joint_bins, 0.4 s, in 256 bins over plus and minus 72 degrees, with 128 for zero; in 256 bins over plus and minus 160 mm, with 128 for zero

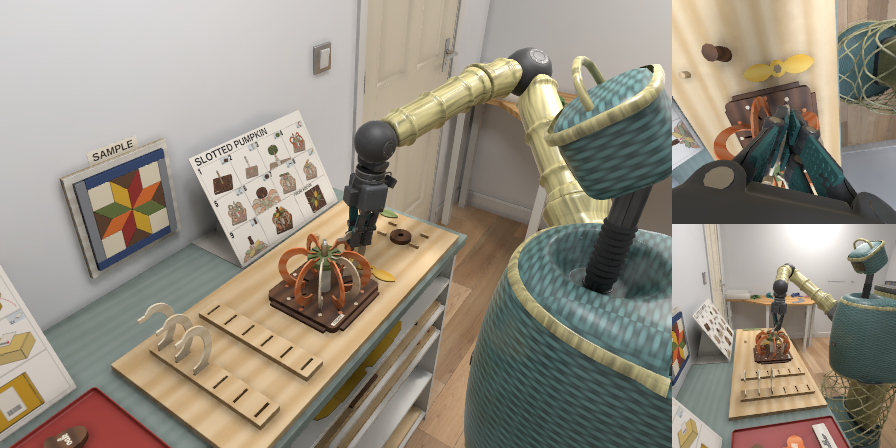R joints 133 45 68 129 -62 -74 16, 531 -89 153, 6 9 -99, -87 50 0, 3. Torso joints 462. Camera 37 721 803, 48 -69 -54, -82 -58 2

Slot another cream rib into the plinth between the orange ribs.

128 128 127 128 127 129 128 1 128
